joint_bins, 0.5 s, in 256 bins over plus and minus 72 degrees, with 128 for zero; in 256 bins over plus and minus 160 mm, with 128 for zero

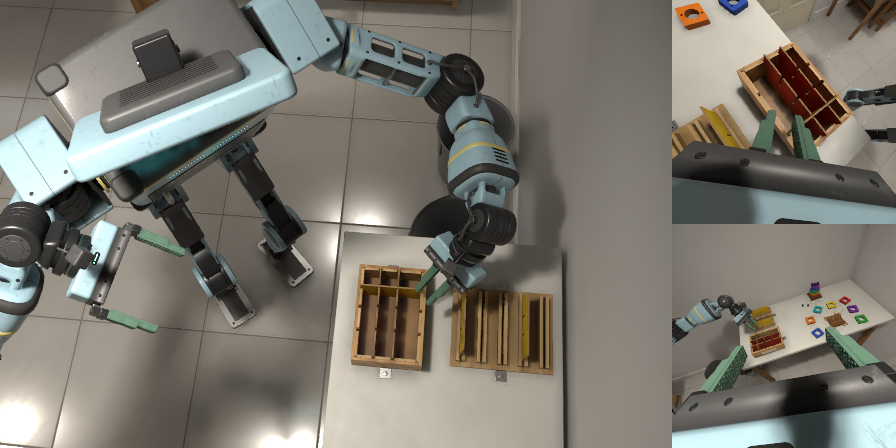R joints 110 57 -24 138 -85 90 42, 374 -190 505, 67 53 -52, 63 -78 2, 110. L joints 78 47 -55 89 -80 74 -60, 539 202 116, 0 -65 -76, -100 -1 1, 24. Torso joints 419. Base. Camera 812 -127 1533, -33 18 -93, 59 80 -5

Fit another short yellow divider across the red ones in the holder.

128 128 128 128 128 128 128 255 125 134 129 135 114 108 162 55 128 128 128 128
